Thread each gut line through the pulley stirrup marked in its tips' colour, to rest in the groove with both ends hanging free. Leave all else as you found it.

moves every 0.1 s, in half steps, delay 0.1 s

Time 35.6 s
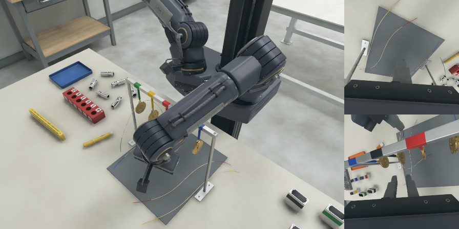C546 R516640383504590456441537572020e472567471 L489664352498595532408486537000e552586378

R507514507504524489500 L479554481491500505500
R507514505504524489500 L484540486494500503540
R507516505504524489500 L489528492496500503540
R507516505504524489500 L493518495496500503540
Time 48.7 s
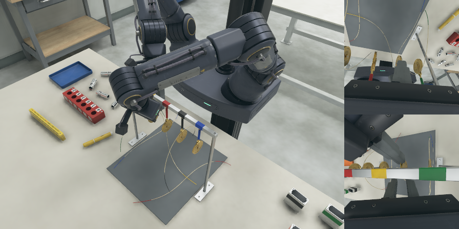C546 R489644396505590456427534560020e469560492 L481645388511589545412488546000e547577389

R514474524 L481514479493500507500
R516472528500502498500 L469522466492498511500
R516478526501508496500 L459536457490498512500
R515490520503518492500 L455554454488498512500
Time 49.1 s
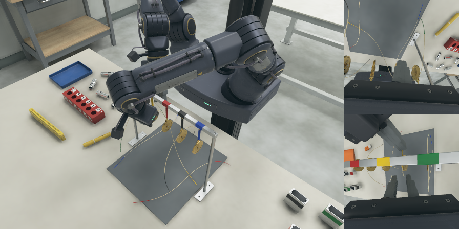C546 R491640400505589455428534560020e471558497 L477648383507591541412486546000e545580388

R516500516504524489500 L457570454486498512500
R514506512506524489500 L464578459485498510500
R511510508504524489500 L469574468487498508500
R511512506504526489500 L474566475489498506500
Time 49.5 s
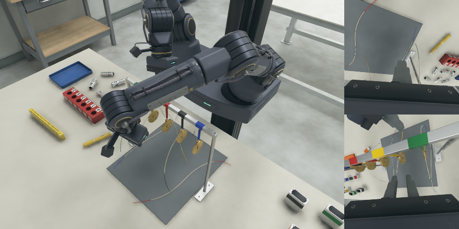C546 R494639403505590457440537571020e473557499 L468662373499595532413484546000e538588385

R509514505504526489500 L481554481491498505500
R511514504504526489500 L486542486493500505500
R508516503504524489500 L490530489496500503540
R510516503504524489500 L493520493496500503540
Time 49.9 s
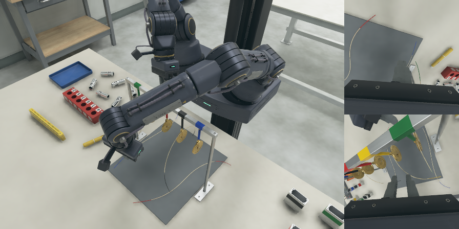C546 R495642404504591460458538582020e474556497 L463674369496596526413483546000e535594384

R508516503504526489500 L497512496498500500540
R508516503503526492500 L500502500498500500534
R510524503504536487500
R516538502509554480500
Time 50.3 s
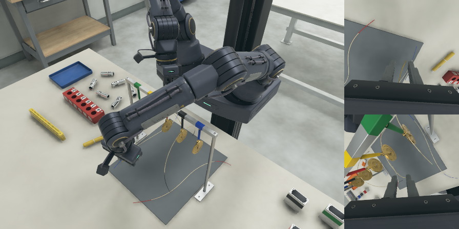C546 R497646404504592462477538589020e476556494 L462677368495597525413484547036e533596383

R520548501511570476500
R522552501510576474500 L502498502
R523552503511576476500
R523550503511576476500
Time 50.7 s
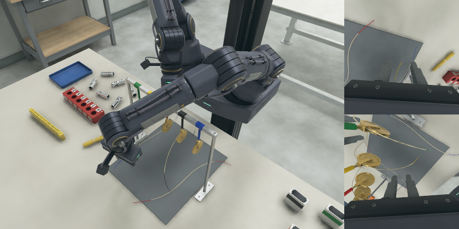C546 R501655404502594467524532592020e480556486 L462677368495597525413484547042e533596383

R524546501509576478500e543504451 L495496493498500502500
R526544498509576480500e549506450 L484494476493498507500
R529540494510578482500 L482480462489496510500
R533536489510578482500 L492456459489492510500
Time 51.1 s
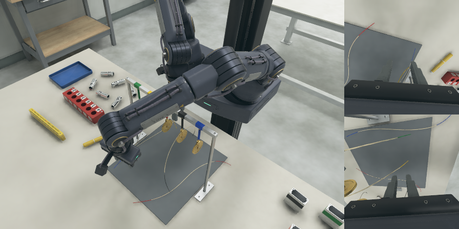C546 R506666404501596473573518566020e489557476 L460676365493597523413483547042e533596383

R536532487510578482500 L508432471491488505500
R540530484510578484500 L527418490494484501500
R544524482508578487500 L537416507499484496500
R549522479508578489500 L544412512501484494500e533444521
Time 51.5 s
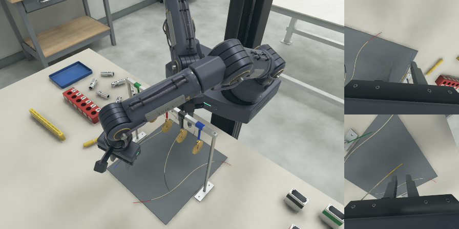C546 R513673401500598481599504516020e500560466 L462664359488598516410482541042e537590384

R549518477507578491500 L542414512501484494500
R549516475507578491500 L542414512501484496500
R551516474507578491500 L538424511501486496500
R551516474507580493500 L530438510501490496500
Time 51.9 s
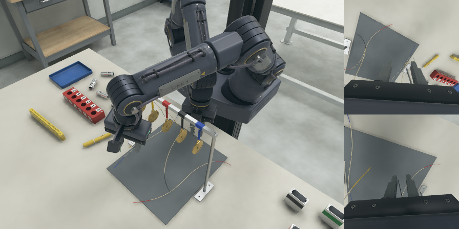C546 R523677396497599487592497460020e514565459 L470646361489598515406485530042e545578389

R551518474507580495500 L519462507499494496500
R551518472505580495500 L509482505
R549522473506578497500
R547526473506580499500
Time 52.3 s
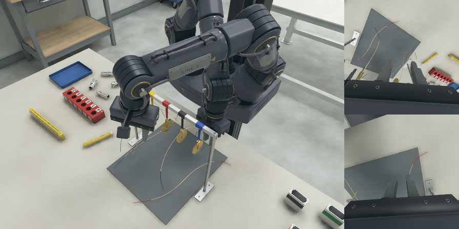C546 R534681390496600495555498416020e528573453 L475637362490598515404487524042e549573391

R537532476504570499500
R521538481500550500500
R506540487500532500500
R499530494500516500500
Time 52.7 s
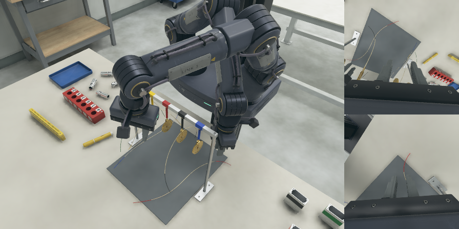C546 R542688384495600500508501400020e538583447 L475637362491598515404487525042e549574391

R496518499498508500500
hold
hold
R500498502
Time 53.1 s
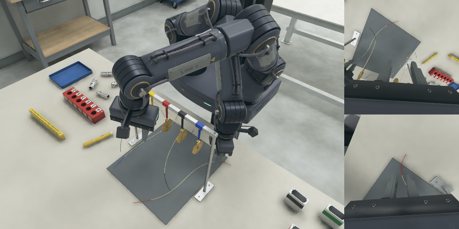C546 R541693383495600500500500400020e539587445 L475638362491598515404487525042e549574391

hold
hold
hold
L499498504
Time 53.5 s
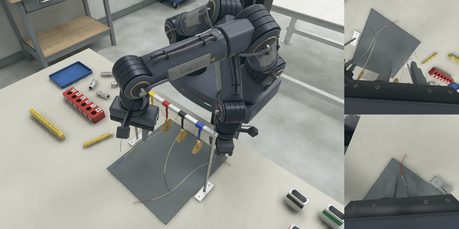C546 R541693383495600500500500400020e539587445 L475638362491598515404487525042e549574391

hold
hold
hold
hold
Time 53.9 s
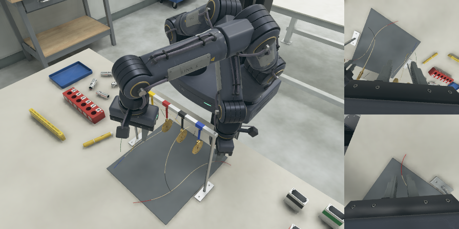C546 R541693383495600500500500400020e539587445 L475637362491598515404487525042e549574391

hold
hold
hold
R500506502500498498493
R500516502
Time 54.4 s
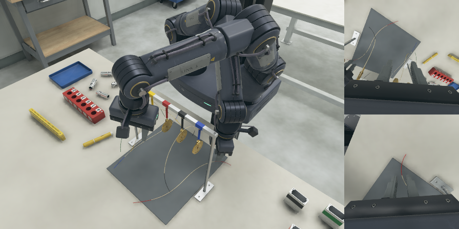C546 R541693383495600500500500400020e539587445 L475637362491598515404487525042e549574391

R500526502500496500500
R502530502500494500500
R502524502
R500516502
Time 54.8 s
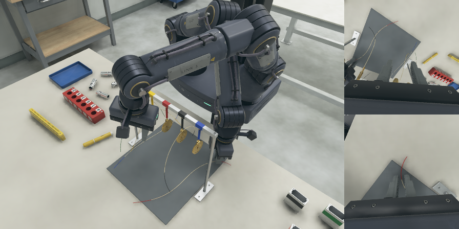C546 R542699383496600500504500400013e539590443 L475638362491598515404487525042e549574391

R501512504
R501508504
hold
hold
R501504504500500500487
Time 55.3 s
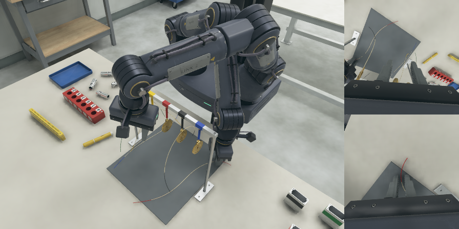C546 R542701383496600500504500400013e539591442 L475637362491598515404487525042e549574391

hold
hold
hold
hold
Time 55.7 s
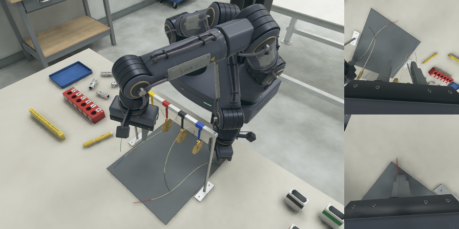C546 R542701383496600500504500400000e539591442 L475637362491598515404487525042e549574391

hold
R501482506500492500500 L521494503502498498500
R504460512500480500500 L545488506503494495500
R503444524498458500500 L572480508505492493500
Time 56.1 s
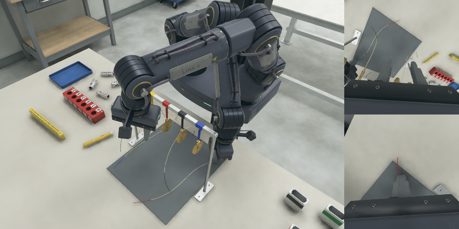C546 R542699383496600500508500400000e539590443 L477637362492598516404488523042e550573391

R500442538496436503500 L587476514505490493500
R495456547494426503500 L578480519503492493500
R491468550492424503500 L558488524501496496500
R487478550493424505500 L536494523
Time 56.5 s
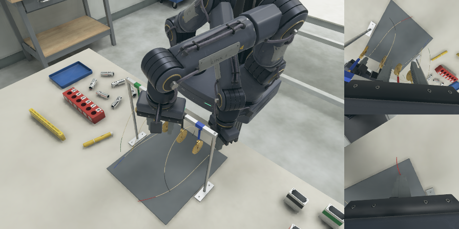C546 R542689391496600495551498414000e535578450 L493633365494598518402491517042e562566394

R489480550491424507500 L521498519
R489482552491422509500
R489482552494424511500
R487482550494424513500
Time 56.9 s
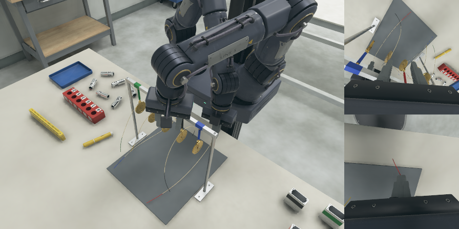C546 R539685401496599486589497455000e528568458 L497633367495598518402492517042e567563396

R489482546492426515500 L501498504
R486478540492424515500 L501498504
R485474535492426517500
R479470525493426519500
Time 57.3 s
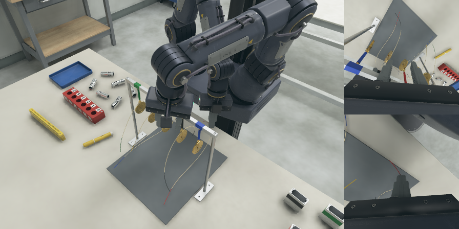C546 R536680410495597478599507509000e523561466 L497633368495598518402492517042e567563396

R478470517493428521500
R473466508493428521500
R472462502493428523500
R469458494494430525500
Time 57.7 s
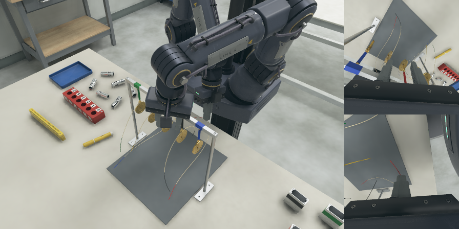C546 R531674412495595470579522557000e515556473 L497633367495598518402492517042e567563396

R468456487494428527500
R465454481494428527500
R463450479492428529500
R462450477492430531500
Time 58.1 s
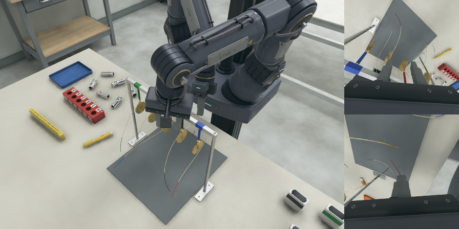C546 R524664409495592462534537586000e504554479 L497633367495598518402492517042e567563396

R464452477493430533500
R464454477493430533500
R464454477493432533500
R462456473491432538500
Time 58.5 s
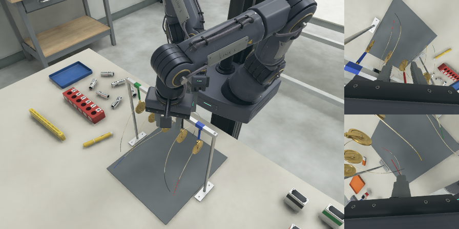C546 R516655404495589455479543587000e493553484 L497633368495598518402492517042e567563396

R461462471491434538500
R466474473492446531500
R470486476494458525500
R481496483496472517500
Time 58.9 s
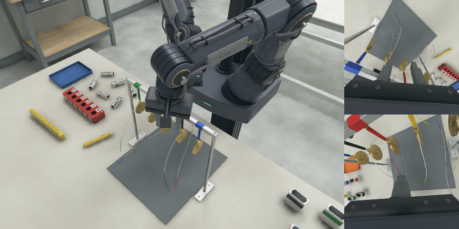C546 R509648397495585447435537566000e486554488 L497633368495598518402492517042e567563396

R488498488497484510500
R495498495497492507500
R500500500498498502500
hold
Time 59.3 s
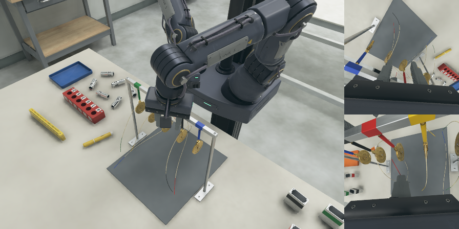C546 R506648395495583445425533557000e484555487 L497633368495598518402492517042e567563396

hold
hold
hold
hold
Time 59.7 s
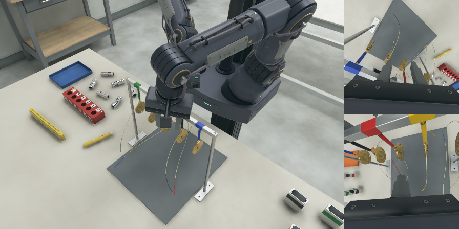C546 R506648395495583445425533558000e484555487 L497633368495598518402492517042e567563396

hold
hold
hold
R502498500497512494500
R504498497492524489500
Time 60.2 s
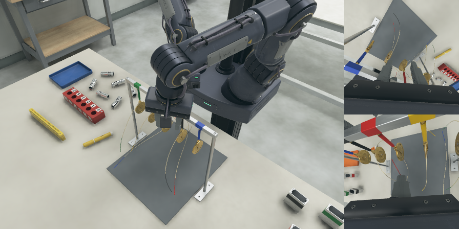C546 R506648395495583445425533558000e484555487 L497633368495598518402492517042e567563396

R506498497490530487500
R505498495490530485500
R503500495490530485500
R503500495488528486500
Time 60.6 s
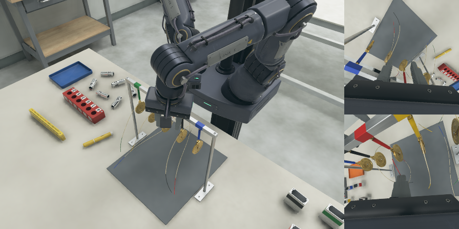C546 R507648394491581442441543568000e488554486 L497633368495598518402492517042e567563396

R504500497490524487500
R504500499492520489500
R502498500495512495500e522496497
hold
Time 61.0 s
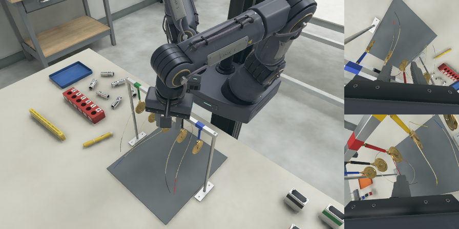C546 R508648392488578438459553574000e493553486 L497633368495598518402492517042e567563396

hold
hold
hold
hold
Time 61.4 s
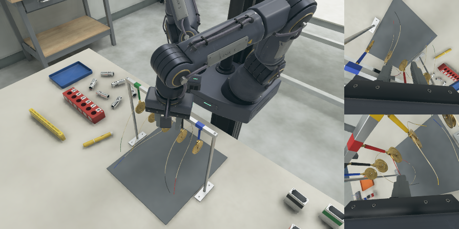C546 R508648392487577438460554575000e495552486 L497633368495598518402492517042e567563396

R500498498 L499502506504502497482
R499498494 L496506511508506497500
R495500491 L492512513511510494500
R491498491 L490516516515514494500
R486496488 L489518520517516493500
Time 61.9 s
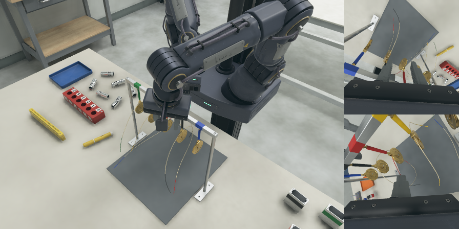C546 R507648391487577438460553574000e495553485 L496634369498597523402493521042e564565394

R486494486 L489518520517516493500
R486492490506496497500 L489518520520514495500
R485492494513492494500 L491518520520514495500
R485490494517488491500 L491520522518516495500
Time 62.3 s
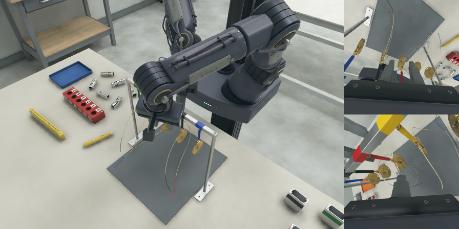C546 R505647388488578439460553575000e492554483 L494639372506593536405494530026e558570390

R487492496517486491500 L493522521514516498500
R489492496517486491500 L497520519510512501500
R491492495517486491500 L502514516504508501500
R493492495515488492500 L504508512500504502500
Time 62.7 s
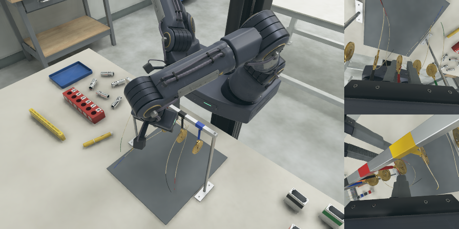C546 R501645386498586449456545577000e481557482 L492643376511589544409492540024e553575386

R493494497511492494500 L503504508500502502500
R498496500506496497500
R500498502
hold
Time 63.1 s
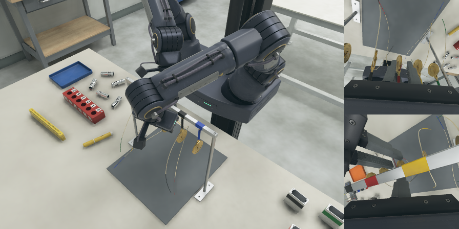C546 R500644385505590456453541578000e475560480 L492645377511589545410491542024e554575386

hold
hold
hold
hold
